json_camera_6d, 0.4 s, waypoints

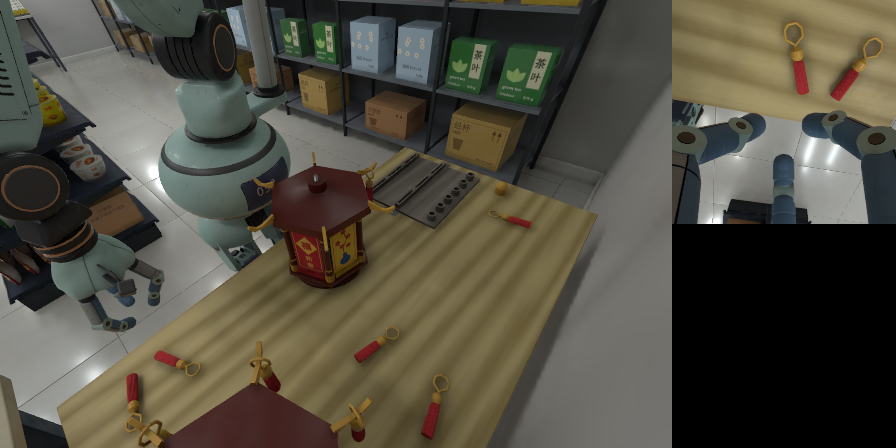R -332 136 502, 8 72 69, -88 38 -29, 34, tips 0 -25 146, 22 12 147, -22 12 146. Base. Camera 562, -8 -72 -69
{"arm": {"position": [-0.332, 0.136, 0.502], "rotation": [0.476, 0.582, -0.659, -0.876, 0.383, -0.295], "gripper": 0.034, "thumb": [0.000, -0.025, 0.146], "index": [0.022, 0.012, 0.147], "middle": [-0.022, 0.012, 0.146]}, "base": [0.000, 0.000, 0.000]}

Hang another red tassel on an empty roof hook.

{"arm": {"position": [-0.331, 0.135, 0.503], "rotation": [0.476, 0.582, -0.659, -0.876, 0.382, -0.295], "gripper": 0.034, "thumb": [0.000, -0.025, 0.146], "index": [0.022, 0.012, 0.147], "middle": [-0.022, 0.012, 0.146]}, "base": [0.006, -0.052, -0.002]}
